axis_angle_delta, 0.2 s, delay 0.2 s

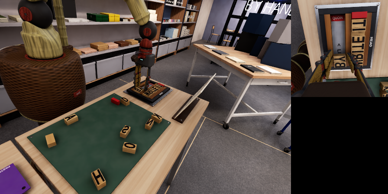R 541 113 38, 0 0 -100, 96 -28 0, 46. Base. Camera 745 -567 411, -21 82 -53, 94 32 12

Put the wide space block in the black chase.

position: 0.0 -0.2 1.3; rotation: -0.52 0.85 0.04 0.1; gripper: 4.7
base: 0.0 0.0 0.0
